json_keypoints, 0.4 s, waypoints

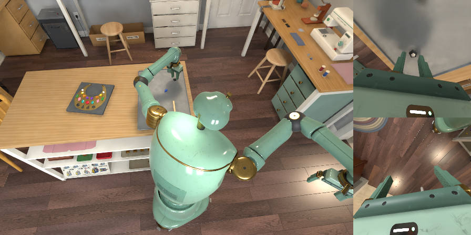R 258 -565 193, 0 0 -100, 0 100 0, 110. L 570 423 39, 1 -1 -100, 5 100 -1, 32. Base. Camera -243 -139 1009, 45 30 -84, 56 -83 0
{"right": {"points": [258.1, -565.3, 313.3, 257.7, -630.4, 193.3, 257.7, -500.4, 193.2]}, "left": {"points": [567.7, 424.1, 158.9, 570.9, 448.9, 38.6, 568.1, 396.7, 39.2]}, "base": [0.0, 0.0, 0.000]}

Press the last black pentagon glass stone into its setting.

{"left": {"points": [567.3, 425.3, 153.3, 570.7, 450.9, 33.2, 568.1, 398.6, 33.4]}, "base": [0.1, 0.0, 0.000]}
